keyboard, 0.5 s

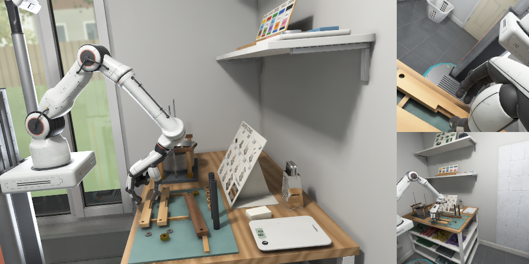R -245 493 1100, 0 100 0, -100 0 -7, 39, tips 22 37 176, 34 98 178, 9 97 177, -14 57 93, -30 56 84. Base. Camera 554, -2 21 98, 100 8 0

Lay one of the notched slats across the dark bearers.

> f21 x2 index 0 -2 0 middle 0 -1 0
